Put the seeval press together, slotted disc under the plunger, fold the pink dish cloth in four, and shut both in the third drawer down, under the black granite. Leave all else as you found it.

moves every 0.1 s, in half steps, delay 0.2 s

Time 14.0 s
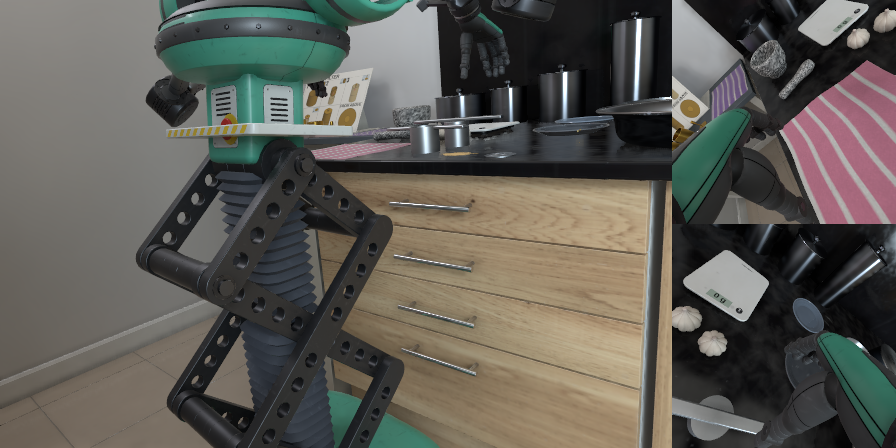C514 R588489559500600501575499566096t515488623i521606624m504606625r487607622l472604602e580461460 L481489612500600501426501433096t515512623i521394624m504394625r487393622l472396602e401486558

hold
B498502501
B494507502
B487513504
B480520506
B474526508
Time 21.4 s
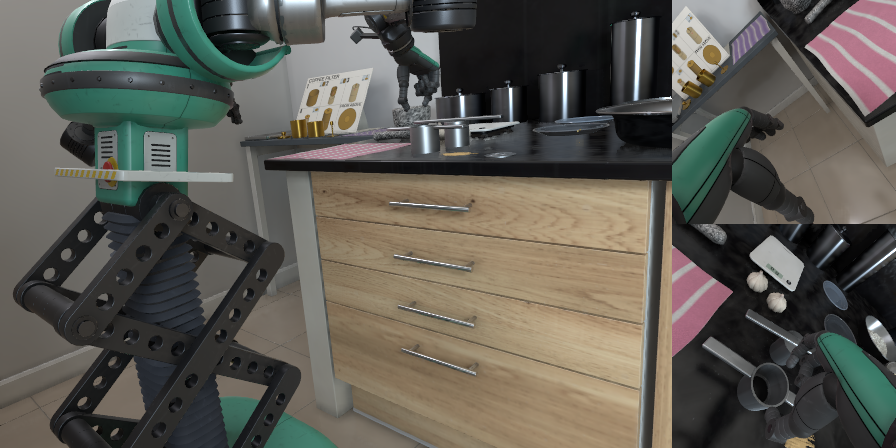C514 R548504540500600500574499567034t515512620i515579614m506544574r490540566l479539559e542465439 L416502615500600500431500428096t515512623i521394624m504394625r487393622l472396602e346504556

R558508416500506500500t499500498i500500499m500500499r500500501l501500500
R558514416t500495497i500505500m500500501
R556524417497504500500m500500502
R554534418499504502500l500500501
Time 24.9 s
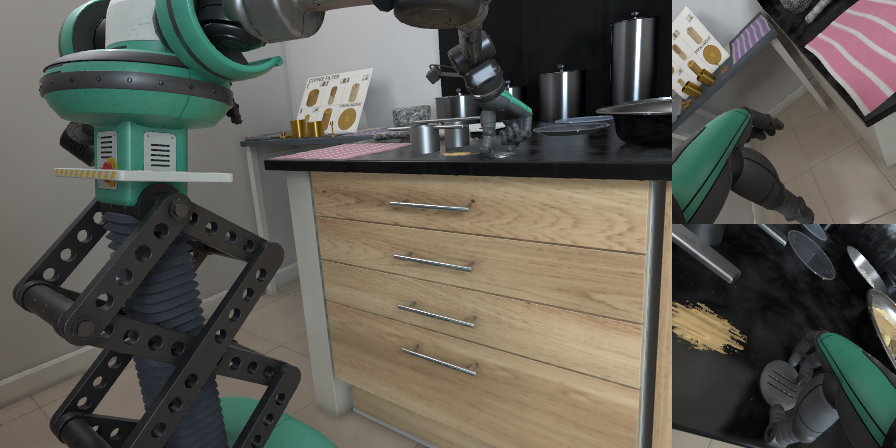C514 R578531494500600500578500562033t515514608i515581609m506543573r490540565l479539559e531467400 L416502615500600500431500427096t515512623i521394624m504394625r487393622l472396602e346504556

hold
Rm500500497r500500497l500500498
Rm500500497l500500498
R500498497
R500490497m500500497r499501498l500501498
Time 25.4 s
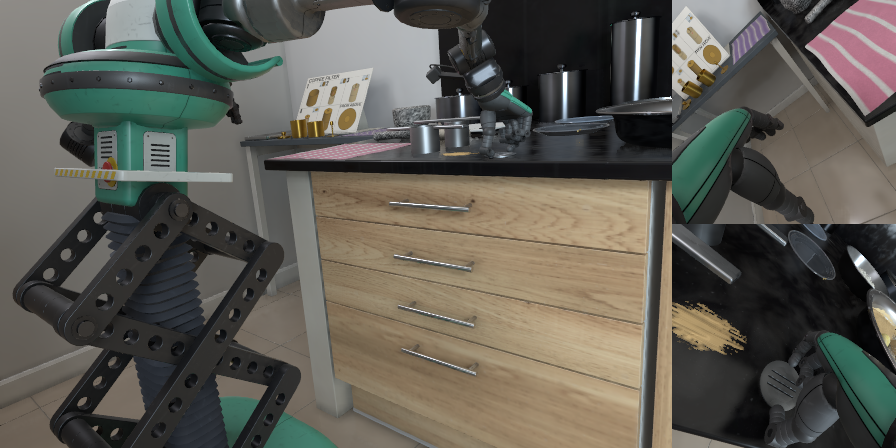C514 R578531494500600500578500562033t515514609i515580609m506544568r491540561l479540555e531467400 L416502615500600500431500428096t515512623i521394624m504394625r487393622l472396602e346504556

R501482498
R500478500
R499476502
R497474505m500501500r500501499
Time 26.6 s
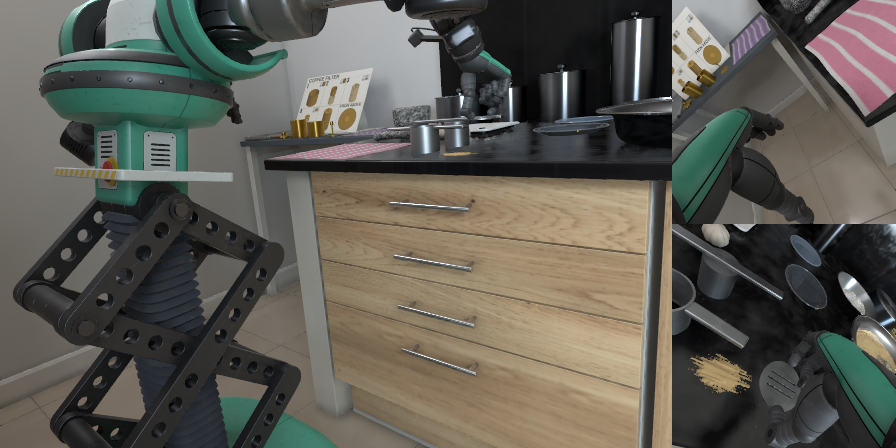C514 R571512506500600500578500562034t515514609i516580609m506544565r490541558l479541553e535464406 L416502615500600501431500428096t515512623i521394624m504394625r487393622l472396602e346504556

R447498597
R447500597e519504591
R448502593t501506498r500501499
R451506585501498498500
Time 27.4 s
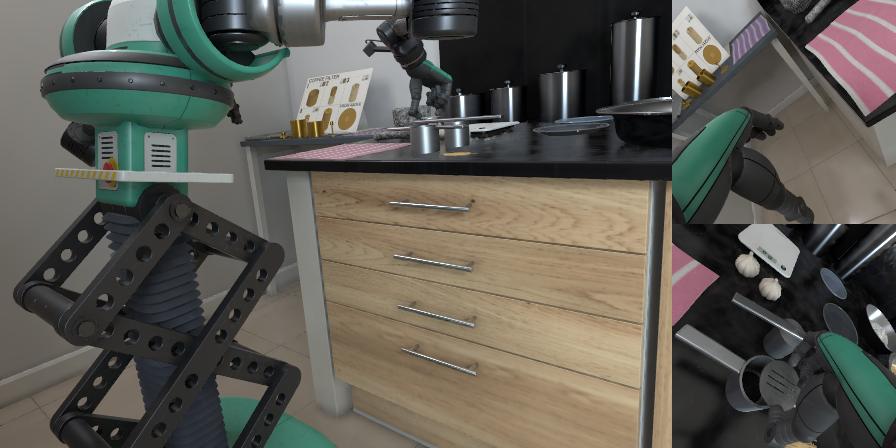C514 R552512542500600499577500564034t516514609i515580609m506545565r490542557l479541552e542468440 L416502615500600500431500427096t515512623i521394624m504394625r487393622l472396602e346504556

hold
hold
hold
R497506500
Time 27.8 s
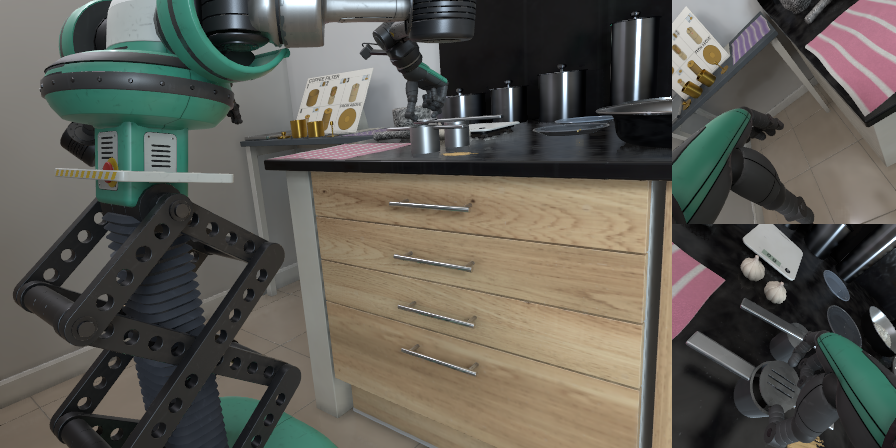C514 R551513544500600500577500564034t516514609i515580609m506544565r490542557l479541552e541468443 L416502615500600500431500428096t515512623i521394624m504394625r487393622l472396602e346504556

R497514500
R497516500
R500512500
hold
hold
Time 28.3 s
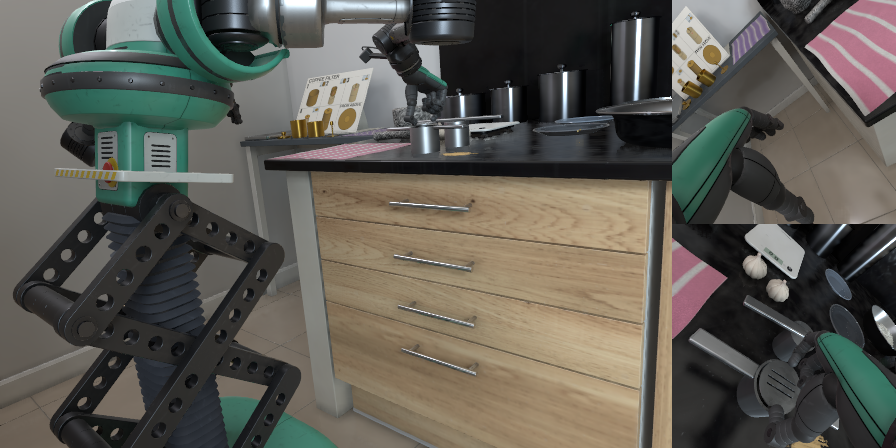C514 R551515544500600500577500564034t516514609i515580609m506545565r490542557l479541552e541469443 L416502615500600500431500428096t515512623i521394624m504394625r487393622l472396602e346504556

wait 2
R500498500t500504499i501496499
R500496500t500501500i500499500
Rt500499501i500500501
R498496499t500498502i500501502
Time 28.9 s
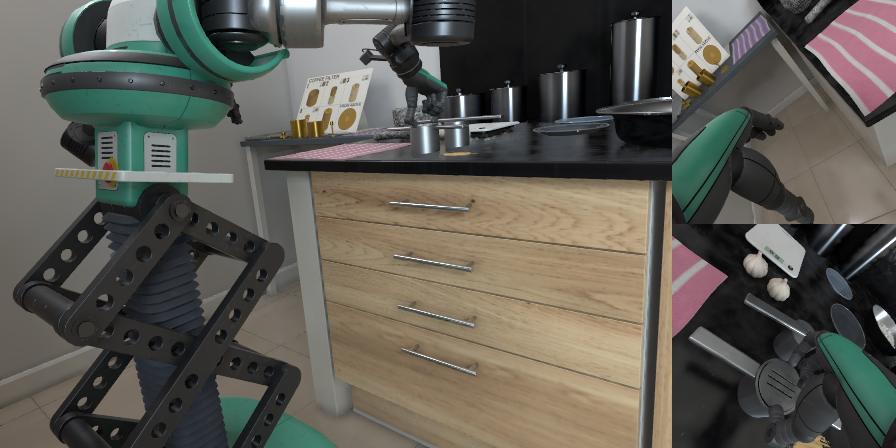C514 R551516544500600500577500564034t516514609i516580609m506545565r490542557l479541552e541469443 L416502615500600500431500428096t515512623i521394624m504394625r487393622l472396602e346504556

R498496499t499497503i499503504
R500496500m500499504r500499502l500499502
Ri500501502m500500506r500497504l501498503
R500498500t500500501m500499507r500498506l500499505
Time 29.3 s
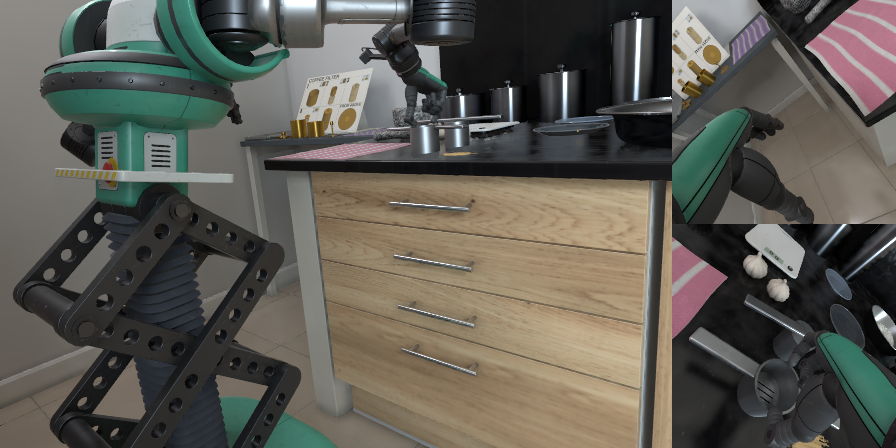C514 R551515544500600500577500564037t516512611i515582612m506544565r490542557l479541552e541469443 L416502615500600500431500428096t515512623i521394624m504394625r487393622l472396602e346504556

Rm500500505
Rm500500503r500501503l500500503
R502496501t500498503i500502504m500500502r500500502
R508476506500496500500t500494509i500508512r500500502l500500502
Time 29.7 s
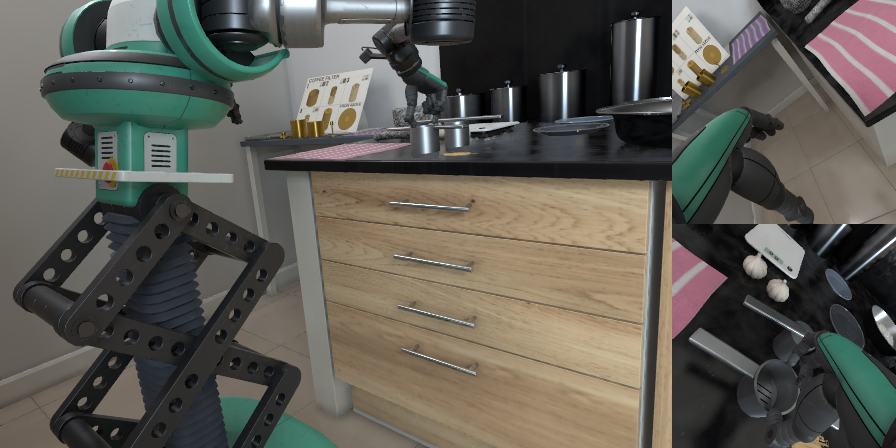C514 R551515544500600500577500564037t515511613i515583613m506544572r490540563l478539557e541469443 L416502615500600500431500428096t515512623i521394624m504394625r487393622l472396602e346504556

R520456514500490500500t499488511i500510511m500500501r500500502
R539458527502482501500t500484509i500514507
R555474536499474502500t500484503i500511501
R554486535500474500500t501489499i500511498
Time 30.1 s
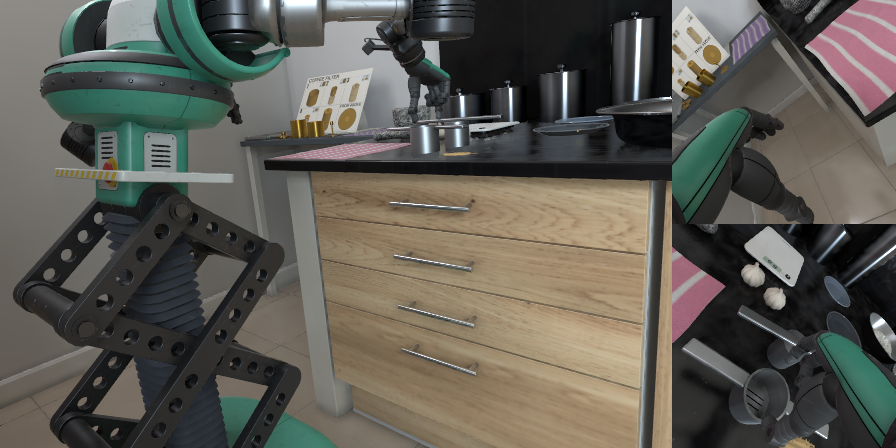C514 R554509546500600500574500567051t515502623i515593625m506544574r490540565l478539559e541467444 L416502615500600500431500428096t515512623i521394624m504394625r487393622l472396602e346504556

R541492526500480500500t500494498
R521496512t500498499
R507498505
R500500500503500500500
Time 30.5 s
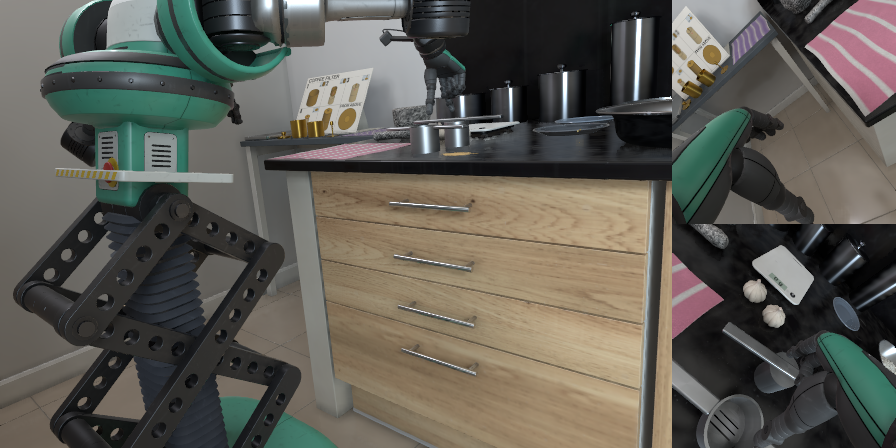C514 R563507552500600499562501578069t515489623i515602625m506544574r490540566l478539560e541466448 L417502615500600500431500428096t515512623i521394624m504394625r487393622l472396602e346504556

hold
hold
hold
hold
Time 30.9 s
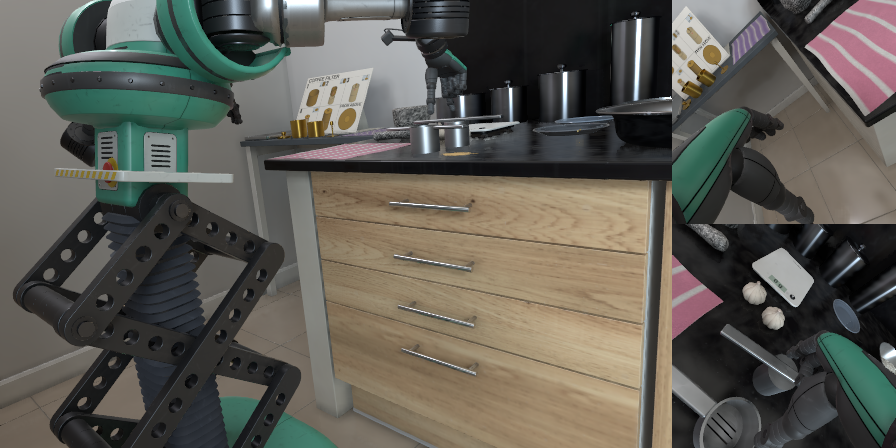C514 R564507552500600500562500578070t515488623i515602625m506544574r490540566l478539560e541466448 L416502615500600500431500428096t515512623i521394624m504394625r487393622l472396602e346504556

Ri502504499m500500510r500499504l501500501
Ri504504499m499508529r499499521l502496511
Ri505503499m498535547r497523549l500507536
Ri504502500m498555540r496550552l495538547
Rm499549522r498565533l492562533
Rm499527505r500548509l491559508
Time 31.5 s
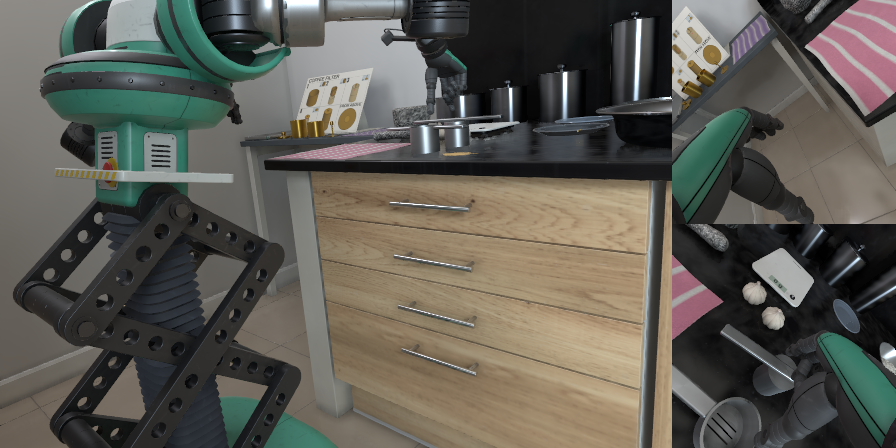C514 R564507552500600500562500578074t515488623i519604625m505551603r490539589l480535573e541466448 L416502615500600500431500428096t515512623i521394624m504394625r487393622l472396602e346504556

Rm500515500r501522499l497533493
Rr500508499l500512494
Rr500503499
hold
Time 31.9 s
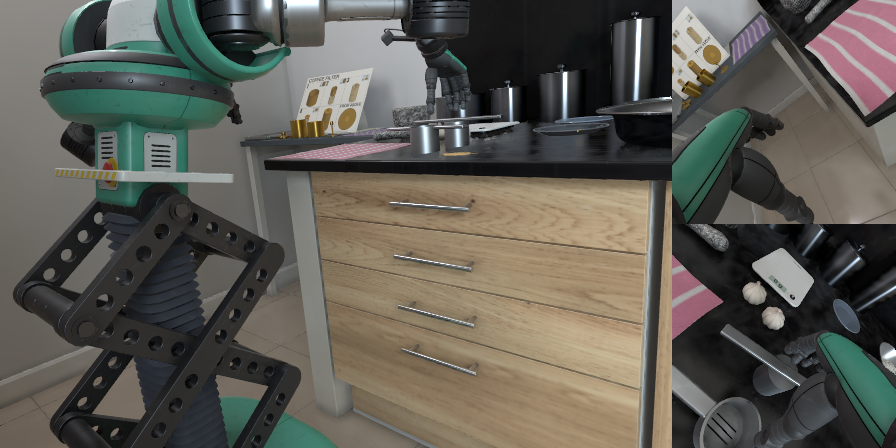C514 R564507552500600500562500578096t515488623i521606624m504600626r488604622l471600604e541466448 L416502615500600500431500428096t515512623i521394624m504394625r487393622l472396602e346504556

Rl500501500
hold
hold
hold
hold
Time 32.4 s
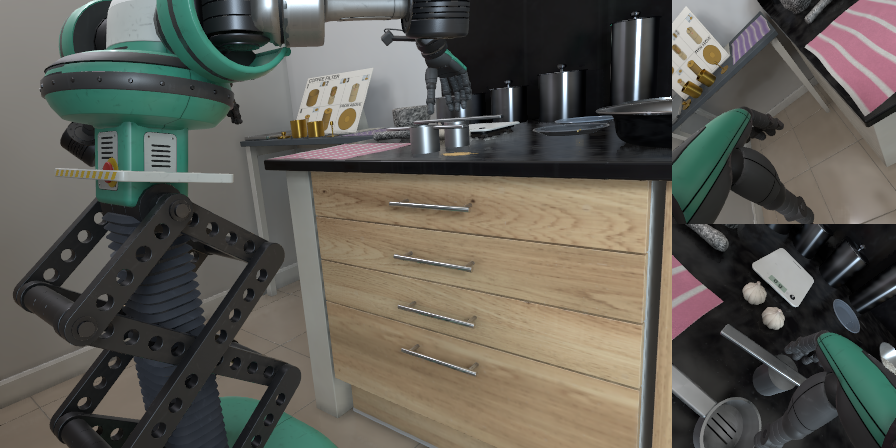C514 R564507552500600500562500578096t515488623i521606624m504606625r488607621l472605602e541466448 L416502615500600500431500428096t515512623i521394624m504394625r487393622l472396602e346504556

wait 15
R523502516t500508502i500494502m500498500r500497500l500498501
R546508532t500511502i500491502m500493500r500492500l500494503
R549522534500502500500i500492501m500488500r500488500l500492504
R536534525m500489500r500494500
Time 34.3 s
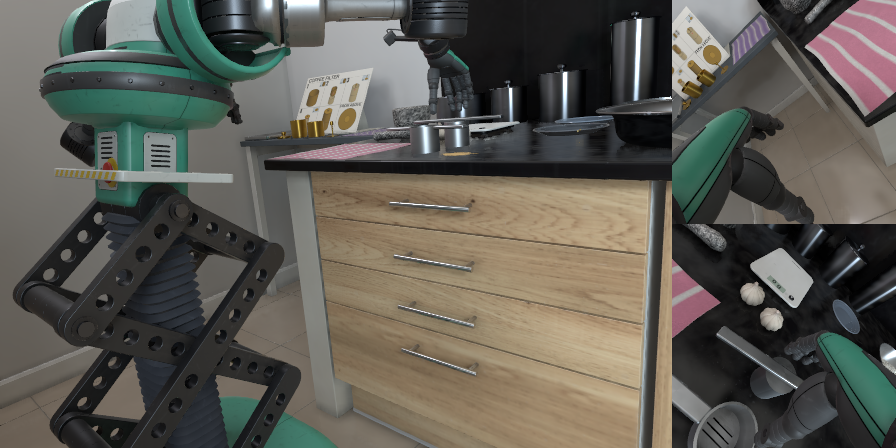C514 R567507554500600500562500578096t515491624i521603625m504605625r488605621l472603603e541466450 L416502614500600501431500427096t515512623i521394624m504394625r487393622l472396602e346504556

R520542514t500504500i500498500m500495500r500495500l500496502
R508538506i500496500m500497500r500497500l500497501
R500526500t500501500i500499500m500499500
Rt500511501i500494501m500496500
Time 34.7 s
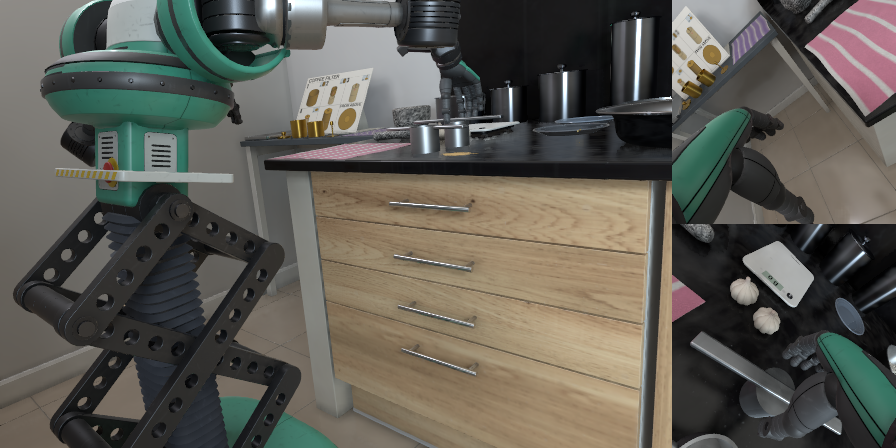C514 R573514559500600500563500578080t515500625i521596626m504594625r488595621l472596606e539469457 L416502615500600500431500428096t515512623i521394624m504394625r487393622l472396602e346504556

Rt499500500i500498500m500499500
Rt500505500m500499500r500496500l500497502
Rt500496499i500503499m500498500r500497500l501492502
Rt500501499i500498499m500495500r500495500l501489502
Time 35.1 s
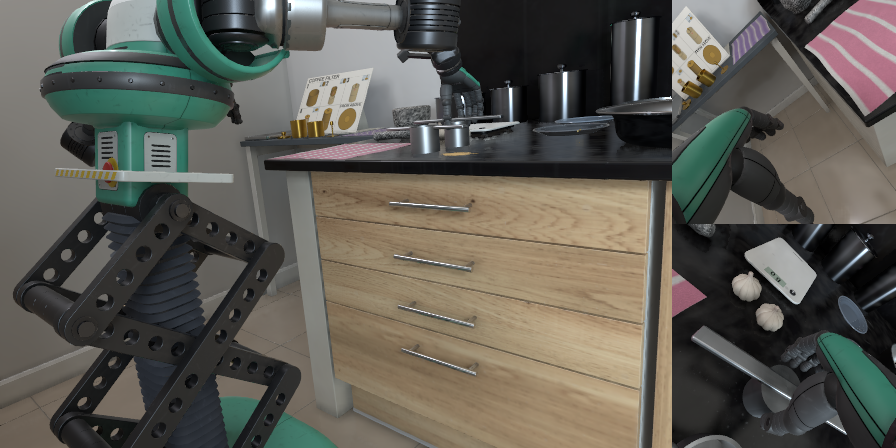C514 R573516559500600500563500578071t515505625i521591626m504591625r488593621l472594607e539470457 L416502615500600500431500428096t515512623i521394624m504394625r487393622l472396602e346504556

Rt500502500r500495500l500492501
Rt500504500i500495500m500495500r500495500l500495500
Rt500504500i500494500m500495500r500495500l500495500
Rt500503500i500494500m500495500r500495500
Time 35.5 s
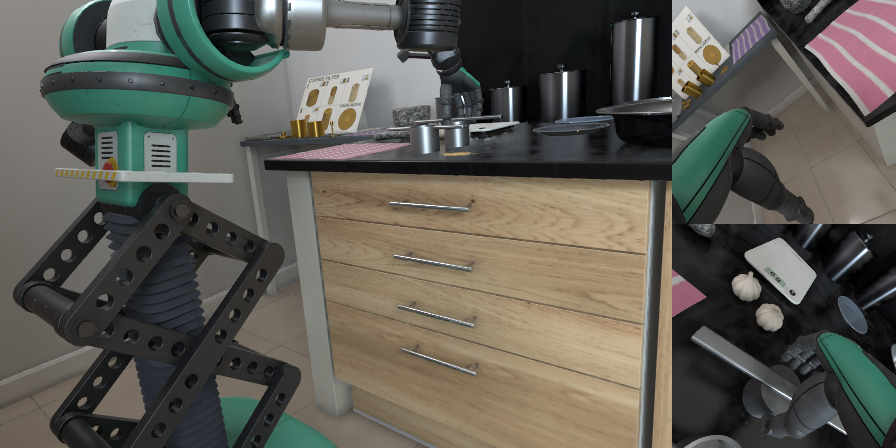C514 R573516559500600500563500578068t515506625i521590625m504587625r488587621l472583609e539470457 L416502615500600500431500428096t515512623i521394624m504394625r487393622l472396602e346504556

Rt500499500i500495500m500495500r500495500l500495500
Ri500495500m500495500r500495500l500495500
Ri500495500m500495500r500495500l500495500
Ri500495500m500495500r500495500l500495500
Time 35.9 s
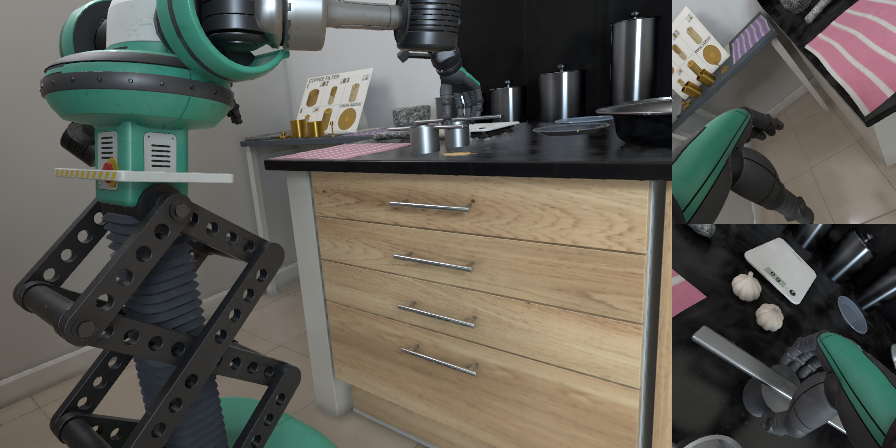C514 R573516559500600500563500578060t515508625i521584625m504582625r488582621l473578609e539470457 L416502615500600500431500428096t515512623i521394624m504394625r487393622l472396602e346504556

Ri501495500m500499500r500495500l500495500
Ri501495500m500501500r500495500l500495500
Ri500495500r500495500l500495500
Rt500509500m500497499r500498500l500504500
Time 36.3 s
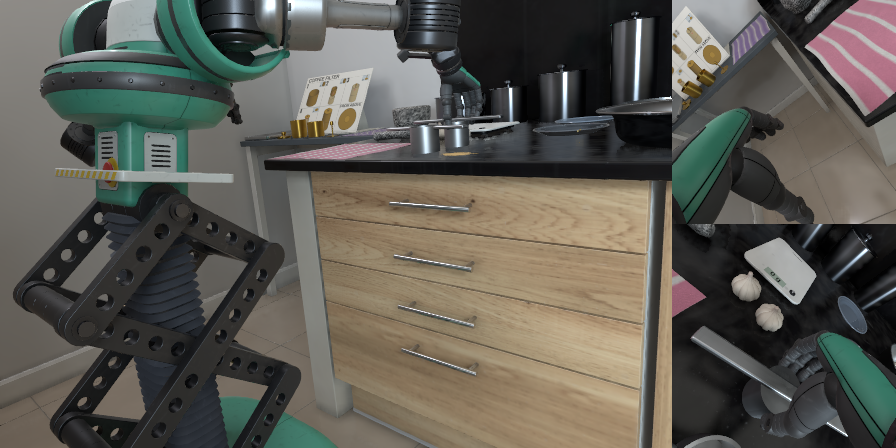C514 R573516559500600500563500578057t515506625i521578625m504578626r488575621l472571609e539470457 L416502615500600500431500428096t515512623i521394624m504394625r487393622l472396602e346504556

Rt501524498i499491499m500492499
Rt502536494i499485497m500489498
Rt503535493i500483496m500490498
Rt503536492i500479495m500486497r500498500l500498500
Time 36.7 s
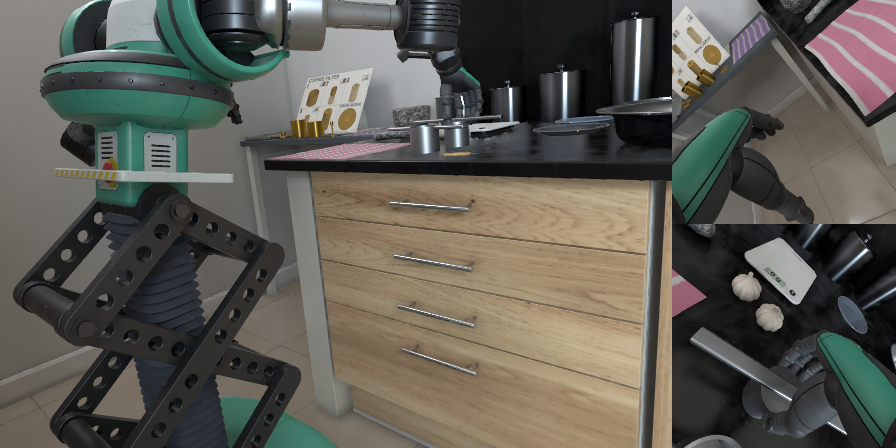C514 R573516559500600500563500578053t515509625i521577626m504577625r488572621l472573609e539470457 L416502615500600500431500428096t515512623i521394624m504394625r487393622l472396602e346504556

Rt502535492i500478495r500496500l500496500
hold
hold
hold
hold
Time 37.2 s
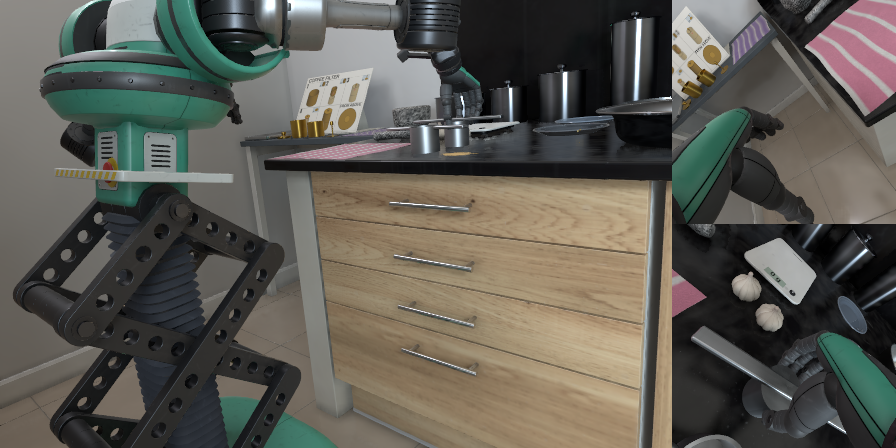C514 R573516559500600500563500578051t515510625i522577626m504577626r488569621l472571609e539470457 L416502615500600500431500428096t515512623i521394624m504394625r487393622l472396602e346504556

hold
R503500500
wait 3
R500488500
R500474500
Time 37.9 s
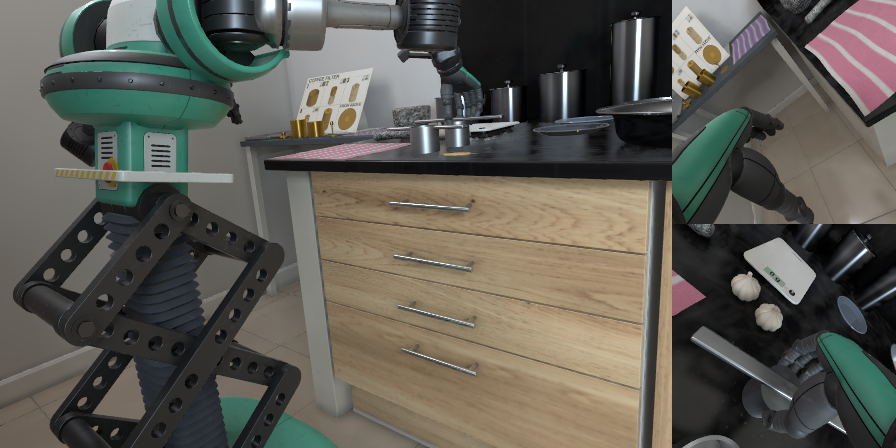C514 R573516559500600500563500578051t515510624i522577626m504577626r488569621l472570609e539470457 L416502615500600500431500428096t515512623i521394624m504394625r487393622l472396602e346504556

R500452500
R497436498
R489424492500502500500
R475426483498506499500
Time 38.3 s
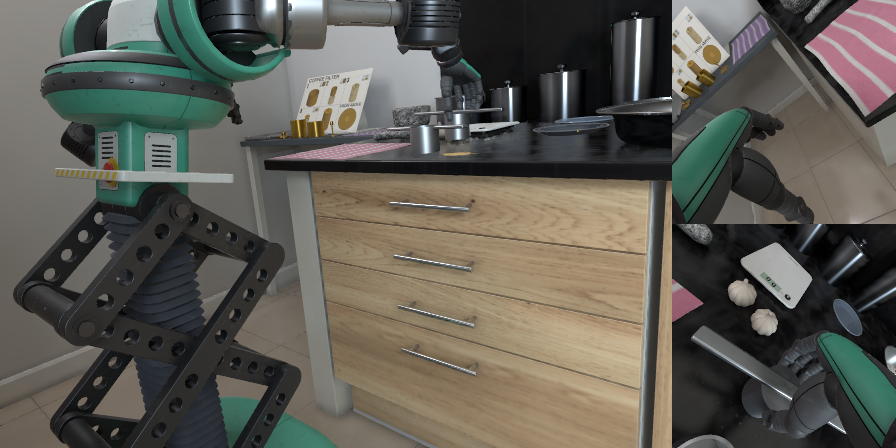C514 R573510559500600500563500578051t515510624i522577626m504577626r488569621l472570609e539468457 L417502615500600500431500428096t515512623i521394624m504394625r487393622l472396602e346504556

R451452468500512500500
R432482455500518500500
R425500450499518502500
R428502452499518502500
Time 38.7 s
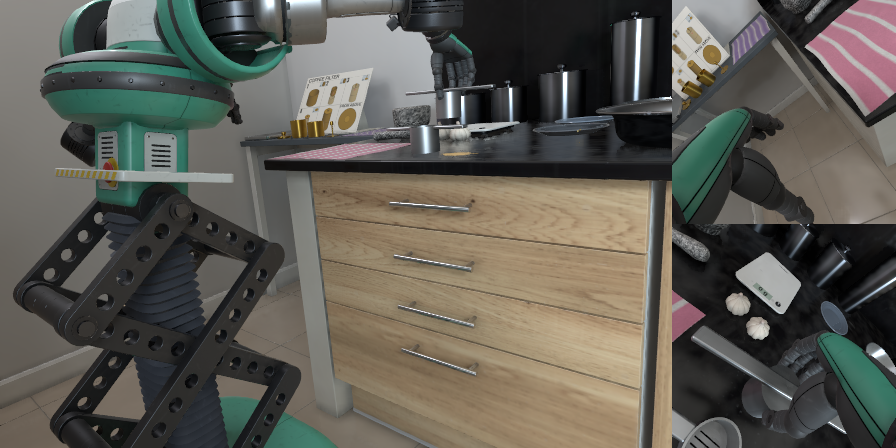C514 R566498554500600500567499574051t515510624i522577626m504577626r488569621l472570609e540463454 L416502615500600500431500428096t515512623i521394624m504394625r487393622l472396602e346504556

R443502463499514502500
R458502473497510500500
R478500487
R492500494500502500500
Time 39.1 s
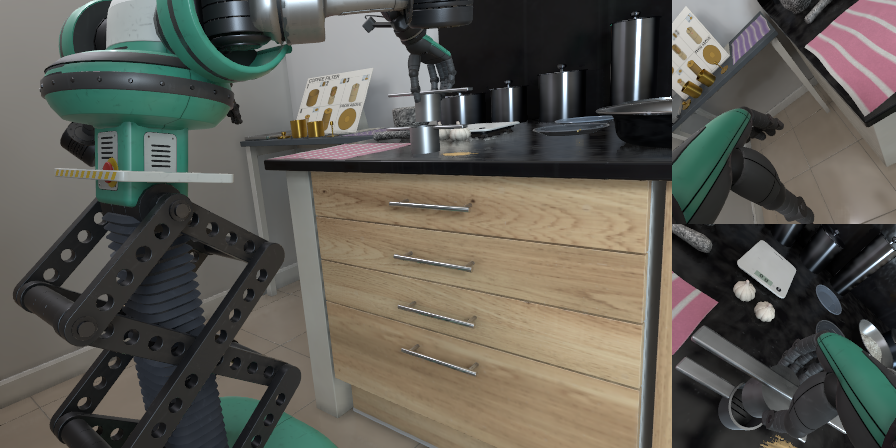C514 R553498546500600501575500566051t515510624i522577626m504577626r488569621l472570609e541463445 L416502615500600500431500428096t515512623i521394624m504394625r487393622l472396602e346504556

Rm501485496
R500500500
hold
R499506502
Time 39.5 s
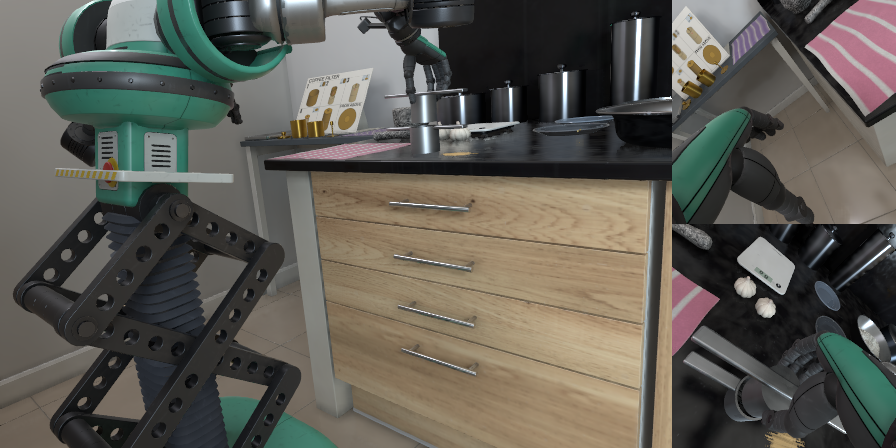C514 R551499544500600500577500564051t515510624i522577626m504577626r488569621l472570609e542463444 L416502615500600500431500428096t515512623i521394624m504394625r487393622l472396602e346504556

R498512503
R499510502
hold
hold
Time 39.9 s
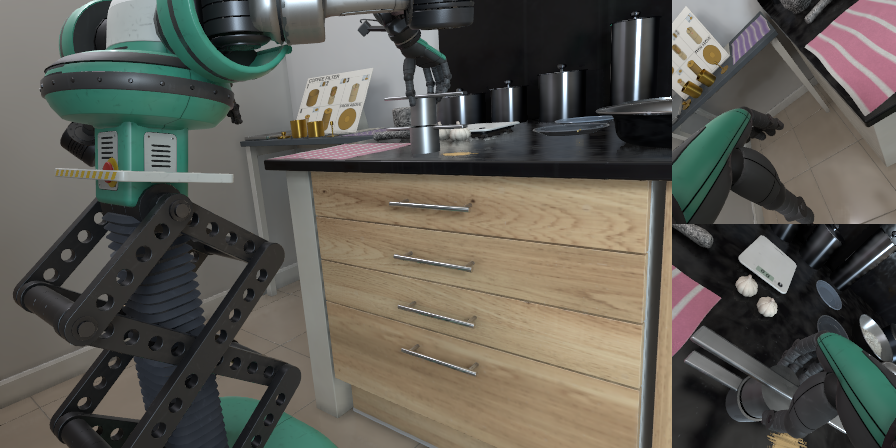C514 R551501545500600500576500564051t515510624i522577626m505577626r488569621l472570609e541463445 L416502615500600500431500428096t515512623i521394624m504394625r487393622l472396602e346504556

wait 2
R500504500
R500512500
R498516499
R498518499
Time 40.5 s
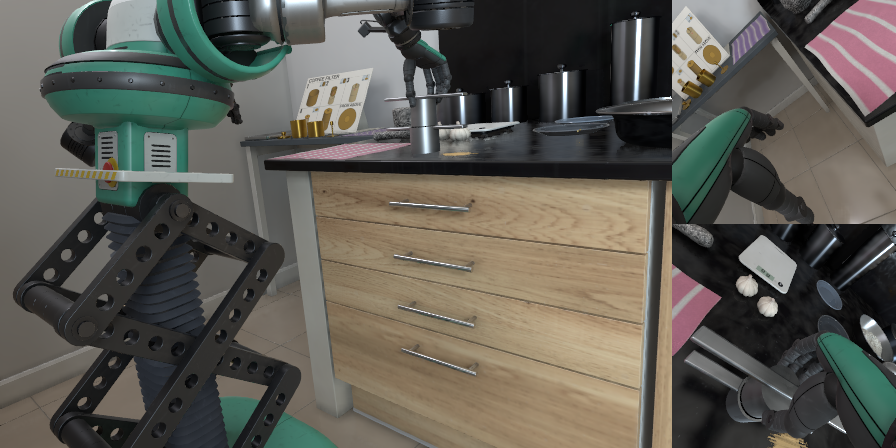C514 R551501545500600500576500564051t515510624i522577626m505577626r488569621l472570609e541464445 L416502615500600500431500428096t515512623i521394624m504394625r487393622l472396602e346504556

R498528499
R501536498
R507534493
R515528486
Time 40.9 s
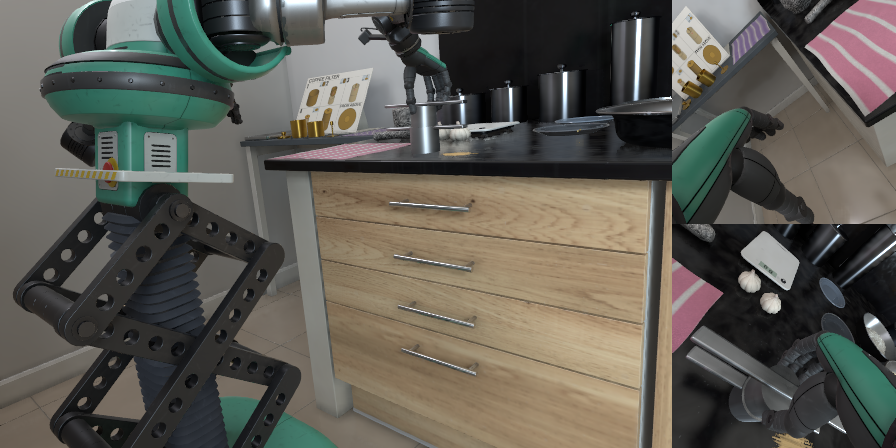C514 R551506545500600500576500565051t515510624i522577626m505577626r488569621l472570609e541466444 L416502615500600500431500428096t515512623i521394624m504394625r487393622l472396602e346504556

R518518481
R518510481
R511504488
hold
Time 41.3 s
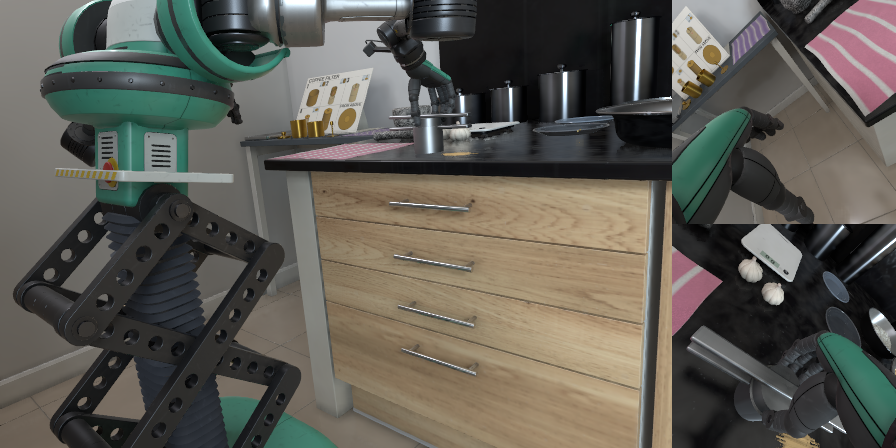C514 R553512543500600500576500565051t515510624i522577626m505577626r488569621l472570609e542468441 L416502615500600500431500428096t515512623i521394624m504394625r487393622l472396602e346504556

hold
Rt502527496i498483497m500489497
Rt500509499i499494499m500496499
Rt500499500i500501500m500501500r500501500l500501500
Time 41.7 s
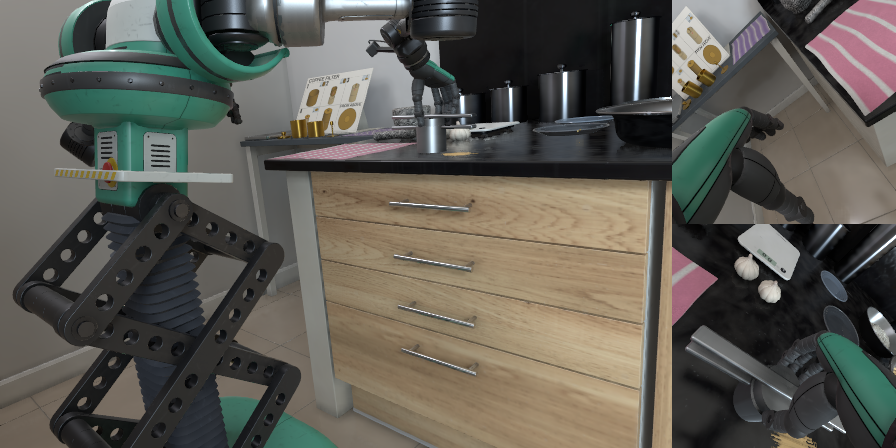C514 R555512542500600501576499565051t515510624i522576626m505577626r488569621l472570609e542468440 L416502615500600500431500427096t515512623i521394624m504394625r487393622l472396602e346504556

Ri501502500m500502500r500502500l500502500
Rt500499500i501502500m500503501r500503500l500503500
Rt500499500i500503500m500503501r500503500l500503500
R501502498t500497500i500506500m500507500r500507500l500507500
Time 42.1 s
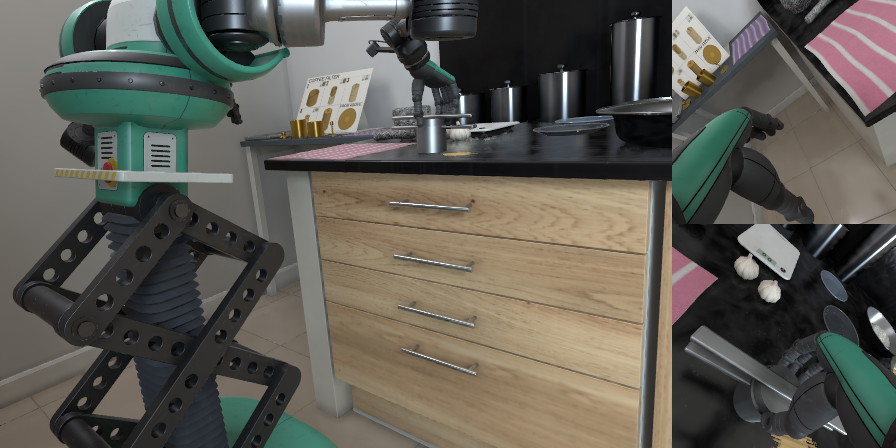C514 R555512542501600501576499565055t516507624i522578626m505577625r488569621l472571609e542468440 L416502615500600500431500428096t515512623i521394624m504394625r487393622l472396602e346504556

Rt499495500i499510500m500509500r500513500l500516500
Rt499497500i499507500m499507499r500513500
Rt499501500r500511500
Rl501503499
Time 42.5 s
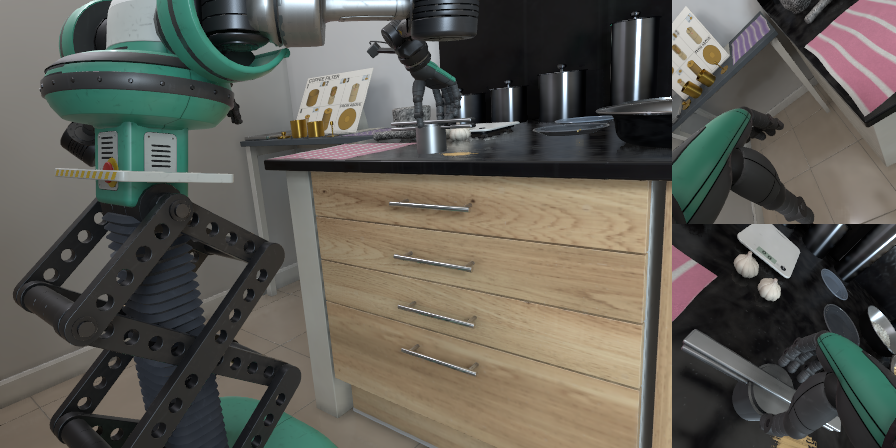C514 R555513541500600500576500564064t516505624i522584626m505584626r488577622l472580610e542468440 L417502615500600500431500428096t515512623i521394624m504394625r487393622l472396602e346504556

hold
Rl500501500
Rt500501500
hold
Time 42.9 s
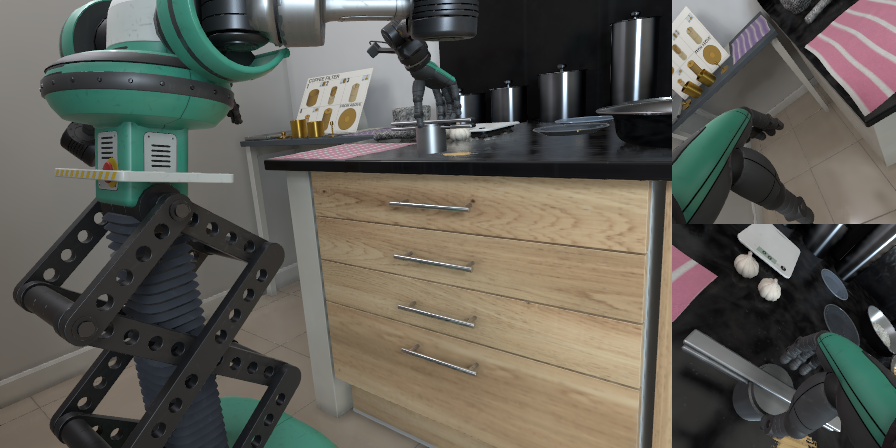C514 R555513541500600500576500564067t515505624i521588626m504588625r488588622l473590609e542468440 L416502615500600500431500428096t515512623i521394624m504394625r487393622l472396602e346504556

R500496500 L503502502t500498501i500502501m500503500r500503500l500502501
R499474502 L522510513t500492501i500508501m500508500r500509500l500506503
R494452508t500503500i500498500m500497500r500497500l500498500 L548518526t500489501i500511501m500512500r500512500l500508504
R476454534500498500500t500508500i500493500m500492500r500492500l500492500 L574524534t500488500i500513500m500512500r500512500
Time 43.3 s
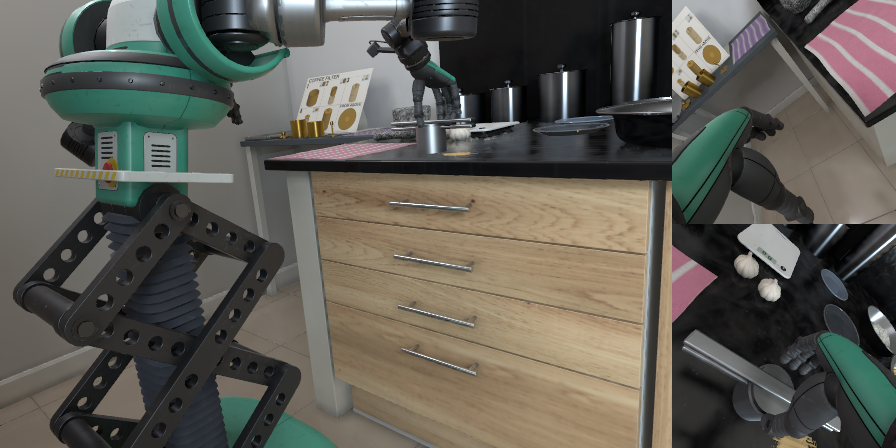C514 R555512541500600500576500564067t515506624i521588626m504588625r488588622l472590609e542468440 L417502615500600500431500428096t515511623i521395625m504395625r487395622l472397603e346504556

R456470560500496500500t500511500i500489500m500489500r500489500l500489500 L591528534t500488500i500511500m500512500r500512500l500504502
R442488576499494502500t500503500i500499500m500499500r500496500l500496500 L603528528t500488500i500512500m500512500r500512500l501507503e551482550
R440498583500494500500t501514498i500494499m500497499r500496500l500497500 L607522518500500497500t500486500i500512500m500512500r500512500l501512503e570498544
R439504584500494500500t500502500i500496500m500497500r500498500l500498500 L610514503500502497500t500488500i500511500m500512500r500511500l500516502e584512537
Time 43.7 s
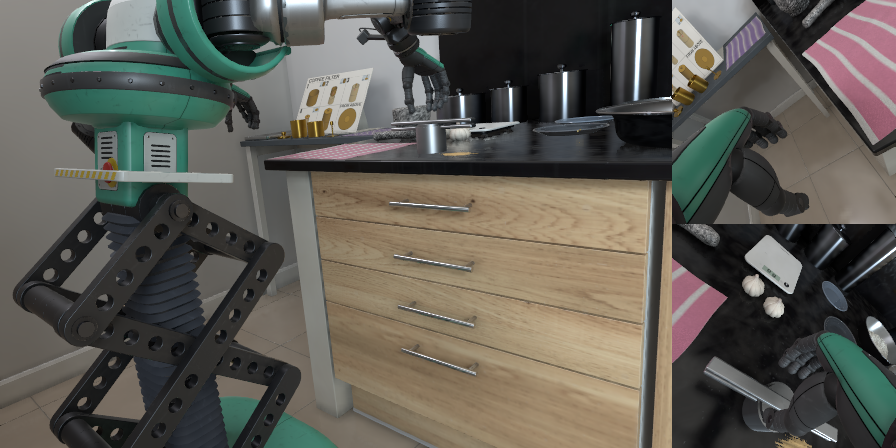C514 R549504550500600500575500566050t515514624i521580626m504579625r488579622l472580609e541465447 L433508622499600500431499428070t515496624i521411625m504410625r488410622l472404607e350499564

R438504581501494498500t500502500i500495500 L609510493i500503500m500502500r500505500l500510501
R440510580501494498500t500506500i500495500m500497500 L611508487t500501500i500501500m500501500l500499500
R442520576t500499500i500499500m500499500 L611508487t500499500i500502500m500502500r500502500l500501500
R453544560500496500500 L602512490501502498500t500491499i500508499m500505499l500503500
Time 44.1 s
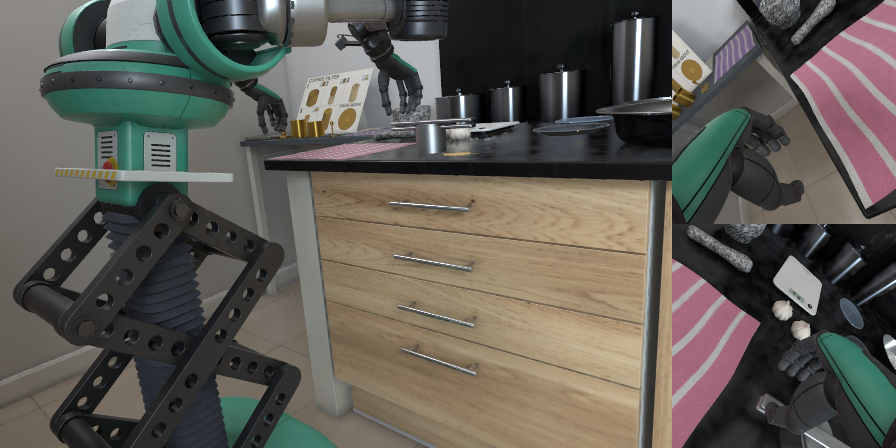C514 R536505567500600500572500569043t515518624i521576626m504576625r488577622l472578609e536465464 L455511622499600500430499428047t515483624i521422625m504421625r488422622l472420609e367500572

R469562542 L589518494t500499500i500502500m500502500l500500499
R486564520i500501500 L572522499t500494500i500503500m500502500l500502500
R495548507 L555524504t500503500i500498500
R498526499 L540526509t500502500i500499500m500501500
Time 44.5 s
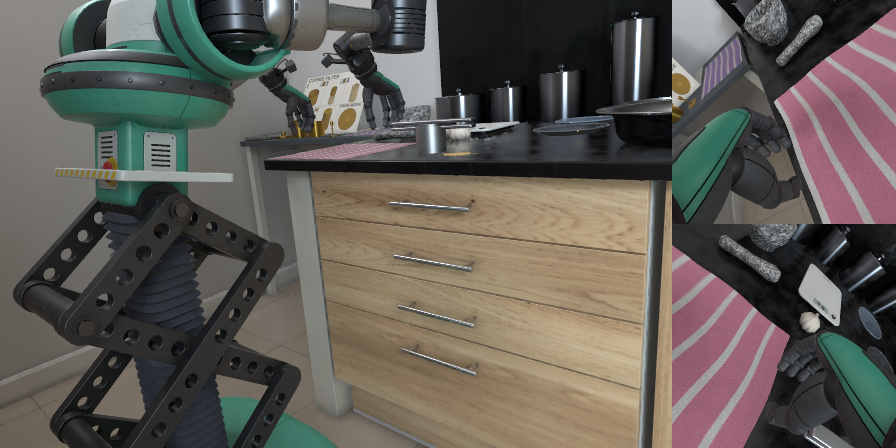C514 R528515579500600499571501571042t515518624i521575625m504576625r488577622l472578609e530468477 L475514621499600500430499429040t515480624i521426625m504424625r488423622l472419609e385502575

L530526509l500501500
L518516505
L508506503
hold
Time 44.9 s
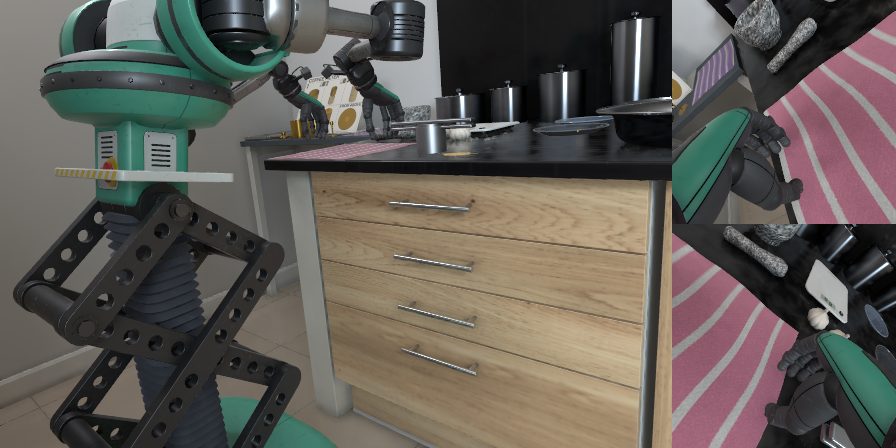C514 R528519579500600499571500571043t515518624i521576625m504576625r488577622l472578609e529470478 L483519623499600500430499429042t515482624i521425625m504425625r488424622l473422610e392502574

hold
R498516499 L491514506
R497530498 L484528513498502499500
R494536498500502500500 L485534511
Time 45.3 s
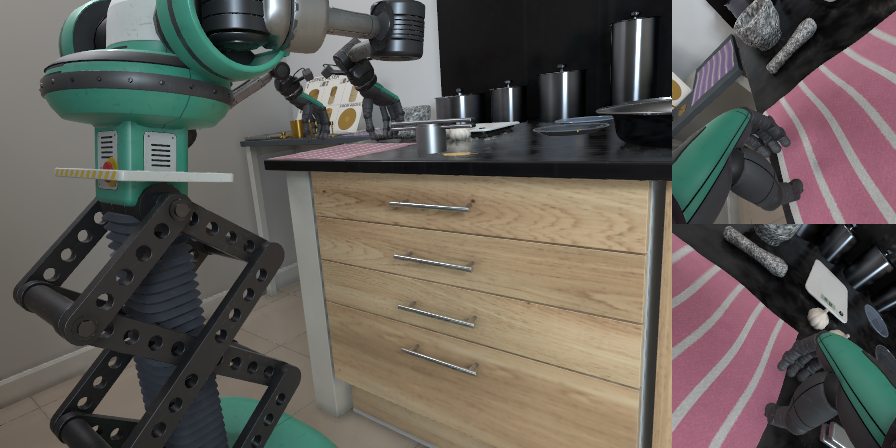C514 R528520579500600500571500571043t515518624i521576625m504576625r488577622l472578609e529470478 L483520623500600500430500429042t515482624i521425625m504425625r488424622l473422609e393503574

R496528499 L491530506
R498522499 L497524500
R501514498 L500518500
R500508500
